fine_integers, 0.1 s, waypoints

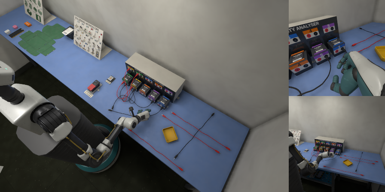R 468 -408 62, 55 45 -70, 66 -75 3, 10, tips 17 29 106, 18 65 108, 6 43 74, -10 41 66, -21 40 59. Base. Camera 74 -727 1207, 38 30 -87, 58 -82 -3
46780,-40800,6199,-25125,-9693,-10615,1048,1698,2887,10598,1751,6533,10793,607,4336,7380,-970,4051,6620,-2145,3960,5936,0,0,0

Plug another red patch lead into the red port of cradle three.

46783,-40755,6255,-25123,-9713,-10637,1111,1701,2881,10599,1761,6555,10796,579,4372,7375,-972,4054,6634,-2084,3968,5843,-1020,-3209,269
